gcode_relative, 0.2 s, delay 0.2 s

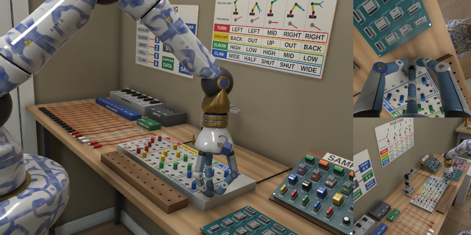R 492 -214 29, -9 -17 -98, -51 86 -10, 22, tips 0 -19 146, 17 10 146, -16 9 146. Base. Camera -33 -687 415, 62 73 -29, 78 -63 7

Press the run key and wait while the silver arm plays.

G91 G1 X0.3 Y0.7 Z-7.3 A0.0 B0.0 C0.0 S21.8
